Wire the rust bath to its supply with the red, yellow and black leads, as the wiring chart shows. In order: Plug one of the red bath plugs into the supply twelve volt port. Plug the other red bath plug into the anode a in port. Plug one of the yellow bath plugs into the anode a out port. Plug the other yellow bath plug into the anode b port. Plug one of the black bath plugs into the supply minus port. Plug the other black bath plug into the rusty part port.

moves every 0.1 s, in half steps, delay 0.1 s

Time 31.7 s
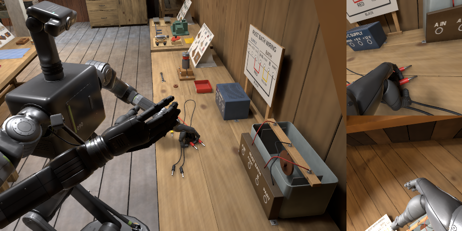C534 R482581378548491587577457453096t515488623i521606624m504606625r487607622l472604602e378617310 L511712498520592468415500447015t517474606i517431607m506457574r490460566l479461560e425667558

hold
hold
L502502501t501496500i500505500
L505502503
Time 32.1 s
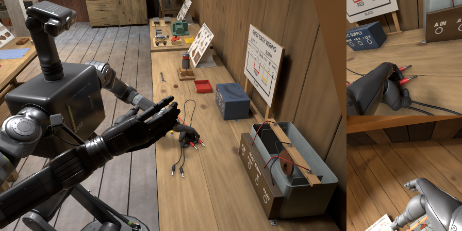C534 R482581378548491587577457453096t515488623i521606624m504606625r487607622l472604602e378617310 L511712498520592467415500447015t517474606i517432607m506457574r490460566l479461560e425667558

L508502503
L509502504t500497500i501505500
L507502505
L507502505t500498500i501505500
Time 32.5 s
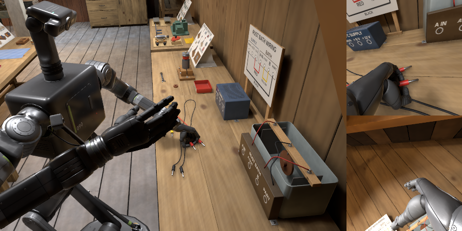C534 R482581378548491587577457453096t515488623i521606624m504606625r487607622l472604602e378617310 L512712499520592467415500447008t518471606i518438608m506457574r490460566l479461560e425667558

L507502505t499497500i500505500
Lt499497500i500505500
Lt499496500i500505500
L503502502t500497499i501503499r500500499
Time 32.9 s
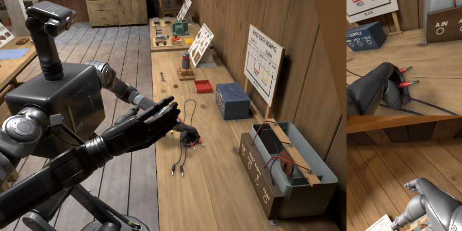C534 R482581378548491587577457453096t515488623i521606624m504606625r487607622l472604602e378617310 L512712499520592467415500447004t518469606i518442608m506457574r490460566l479461560e426667558

Lt501489495i502510494m500500498r500500497l500500498
Lt502481490i504517489m500500497l500500497
Lt502480489i504518488m500500497r500500497
Lm500500497r500500497l501499497
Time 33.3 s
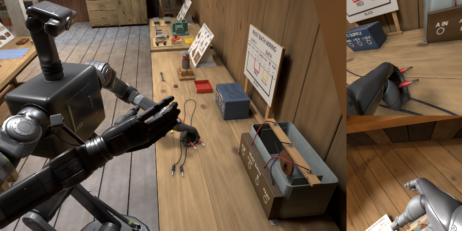C534 R482581378548491587577457453096t515488623i521606624m504606625r487607622l472604602e378617310 L513712499520592467415500447001t518467606i519444607m506457572r490460564l479461557e426667558

Li504517489m500500497r500500497
Lm500500497r500500497l501499498
L502488504500498500500m500500497r500500497l500500498e507492505
L506464509500494500500e512484511
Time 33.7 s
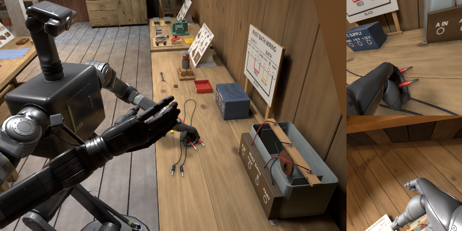C534 R482581378548491587577457453096t515488623i521606624m504606625r487607622l472604602e378617310 L512712499520592467415500447001t519466606i519444607m506457568r490460560l479460555e426667558

L509440516499492502500t501482490i503516490m500500497r500499497l500500498
L510430524499490502500t501487493i503513493m500500497l500499498
L510440534499484502500t500491496i502509496m500500497r500499498l500499498
L512458545496474502500m500499498r499499498
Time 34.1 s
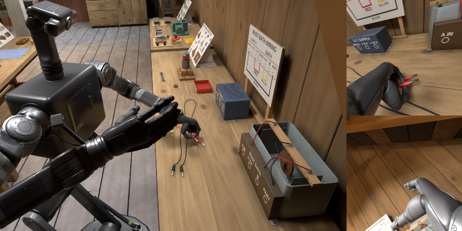C534 R483581378548491587577457453096t515488623i521606624m504606625r487607622l472604602e378617310 L514701503522592468419499442001t518466606i519444608m507457564r490459557l479459552e428663561

L514478554495468504500l500499499
L515494562495464504500m500498499r499498499
L516498568497462505500e500498503
L518500569497462505500
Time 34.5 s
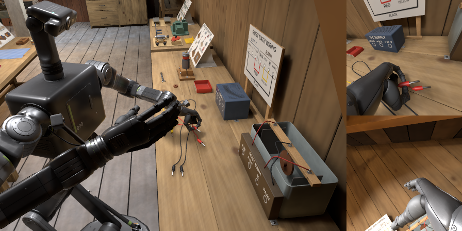C534 R483581378548491587577457453096t515488623i521606624m504606625r487607622l472604602e378617310 L517697515527592471434495425002t517467607i520444608m506455563r490458556l478458551e429662562

L519498570496462502500
L516500568496464502500
L515500569496464502500
L516500568497464505500e511502495
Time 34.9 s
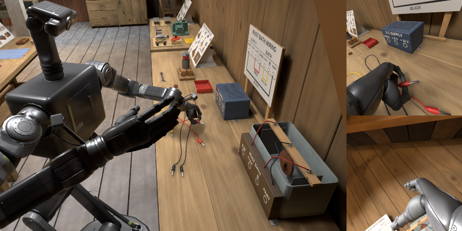C534 R483581379548491587577457453096t515488623i521606624m504606625r487607622l472604602e378617310 L520697529532592475456491411003t517467607i520444608m506454562r490457556l478458551e429662562

L516500568497462505500e515500496
L518498569496462502500
L518498569496462502500
L516498568497464505500t502490495
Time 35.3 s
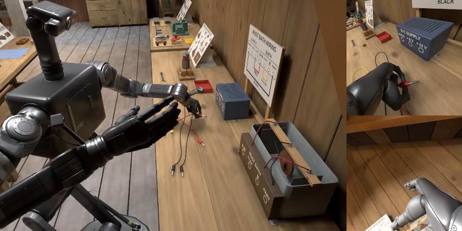C534 R483581379548491587577457453096t515488623i521606624m504606625r487607622l472604602e378617310 L524697543536592481481487403003t517467607i520444608m506454562r490457556l478458551e431663561

L518498564497464505500
L522502559496464502500
L533506547496468502500
L548510536498474503500
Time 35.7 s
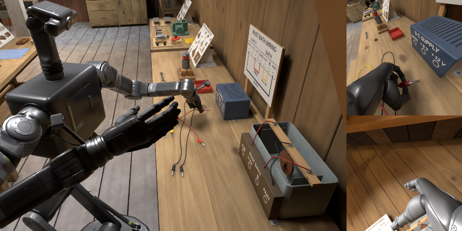C534 R483581379548491587577457453096t515488623i521606624m504606625r487607622l472604602e378617310 L528698556537592487506484402003t518467607i520444608m506454562r490457556l478458551e436664558

L557512523499482502500t502489494i500510494
L558512511500488500500t502487493i500512493
L541510504500492500500t503485492i502514492e541494480
L520504499t502484490i501515490
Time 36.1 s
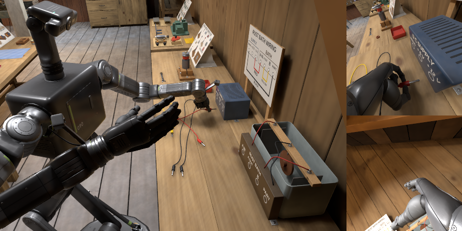C534 R483581379548491587577457453096t515488623i521606624m504606625r487607622l472604602e378617310 L539700561537592490518483403002t519467607i523444608m506454562r490457556l478458551e447664552

Lt502484491
Lt502489494i501510494
Lt502490495i501508495
Lt501490495i500509495
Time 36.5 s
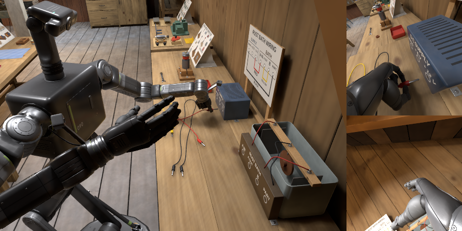C534 R483581379548491587577457453096t515488623i521606624m504606625r487607622l472604602e378617310 L540701561537592491519483403002t519467607i520444608m506454562r490457556l478458551e450663551

L500498500i500509495
L499498502
hold
hold
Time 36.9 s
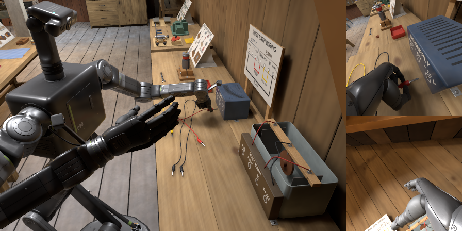C534 R483581379548491587577457453096t515488623i521606624m504606625r487607622l472604602e378617310 L540701561537592491519483403003t520467607i519444608m507454562r490457556l478458551e450663551

L500498500
hold
hold
L508498499501504498500
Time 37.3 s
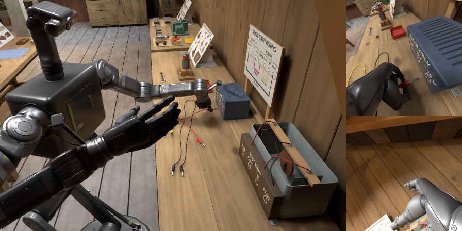C534 R483581379548491587577457453096t515488623i521606624m504606625r487607622l472604602e378617310 L540701561537592491519483403003t519467607i519444608m507454562r490457556l478458551e450663551

L517498500501506498500
L523498499501508498500
L523498499
L520498499500504500500
